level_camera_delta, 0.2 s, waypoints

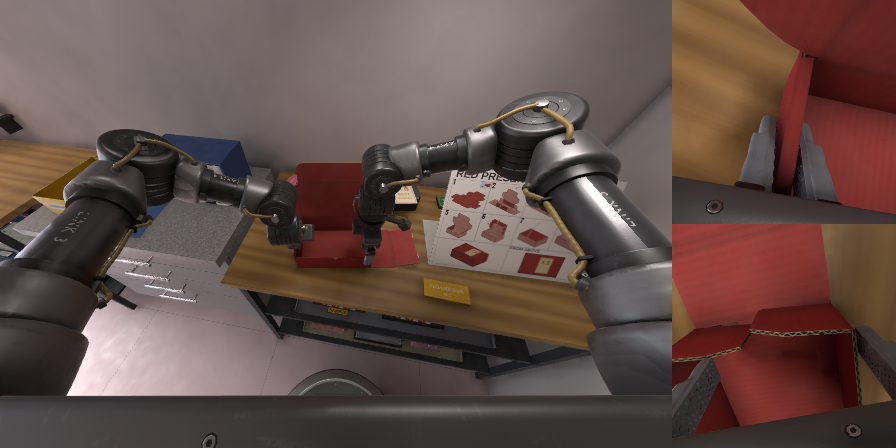R 90 554 390, 1 99 12, 1 12 -99, 109. L -119 588 447, 0 83 56, 100 0 0, 14. Base. Head 0 50. Camera 627, 0 76 64, 100 0 0

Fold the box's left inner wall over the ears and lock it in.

R500505501499500500493 L499502501501500500499 B500500500
